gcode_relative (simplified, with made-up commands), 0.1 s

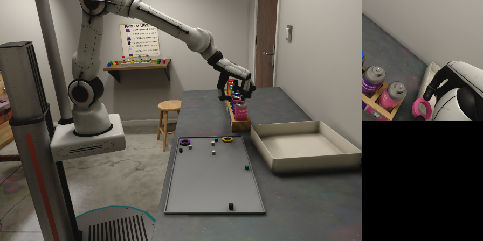R 647 -210 151, 2 -2 -100, 96 -29 3, 21, tips 24 38 154, 24 95 156, 9 64 89, -14 61 79, -31 59 72. Base. Camera 142 -1244 517, 23 90 -36, 96 -27 -6

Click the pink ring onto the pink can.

G91 G1 X12.9 Y13.9 Z-0.8 A0.1 B-0.2 C0.1 S5.8
